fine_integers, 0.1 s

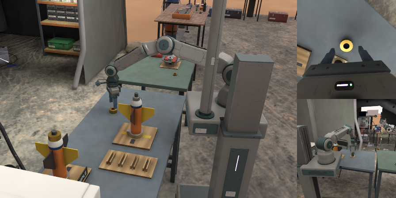R 286 641 819, 0 0 -100, 90 43 1, 76. Base. Camera -1269 368 1685, 88 3 -47, 5 -100 3
28621,64091,81935,16734,26582,94,7643,0,0,0

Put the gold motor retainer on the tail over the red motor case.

28564,64135,80804,16750,26595,33,7643,6,0,-3
